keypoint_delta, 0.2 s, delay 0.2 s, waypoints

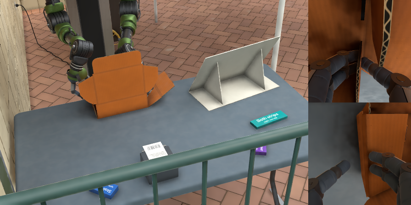R -373 1040 1609, 22 97 7, 92 -23 32, 30, tips 0 -24 145, 12 23 146, -12 23 146. L -108 1103 1659, 3 96 -28, 96 5 28, 0, tips 0 8 144, 12 -6 145, -12 -5 146. Base. Camera 1876, -3 57 82, 100 5 0

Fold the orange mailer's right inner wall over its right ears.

R502521502494502498502500500t500501499i500501501m500500501 L500505500500500503500500504t500477488i500529479m500516493 B500500500
